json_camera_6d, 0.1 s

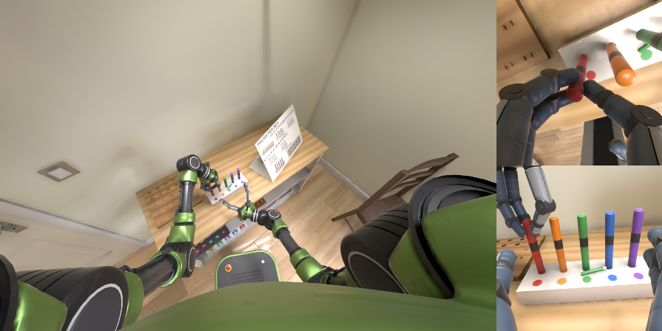R -74 145 868, -59 -68 44, 81 -50 32, 126, tips 0 -75 145, 12 74 147, -12 74 147. L -201 118 882, -11 55 83, 99 -3 15, 2, tips 0 11 144, 12 -8 145, -12 -9 145. Base. Camera 940, 0 -54 -84
{"right": {"position": [-0.074, 0.145, 0.868], "rotation": [0.001, -0.542, -0.840, 0.805, -0.498, 0.322], "gripper": 0.126, "thumb": [0.000, -0.075, 0.145], "index": [0.012, 0.074, 0.147], "middle": [-0.012, 0.074, 0.147]}, "left": {"position": [-0.201, 0.118, 0.882], "rotation": [-0.107, -0.834, 0.542, 0.988, -0.030, 0.149], "gripper": 0.002, "thumb": [0.000, 0.011, 0.144], "index": [0.012, -0.008, 0.145], "middle": [-0.012, -0.009, 0.145]}, "base": [0.000, 0.000, 0.000]}

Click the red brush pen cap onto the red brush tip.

{"right": {"position": [-0.074, 0.144, 0.868], "rotation": [0.001, -0.543, -0.840, 0.805, -0.498, 0.323], "gripper": 0.126, "thumb": [0.000, -0.075, 0.145], "index": [0.012, 0.074, 0.147], "middle": [-0.012, 0.074, 0.147]}, "left": {"position": [-0.201, 0.122, 0.887], "rotation": [-0.107, -0.833, 0.543, 0.988, -0.030, 0.149], "gripper": 0.000, "thumb": [0.000, -0.002, 0.138], "index": [0.012, 0.003, 0.141], "middle": [-0.012, 0.004, 0.141]}, "base": [0.000, 0.000, 0.000]}
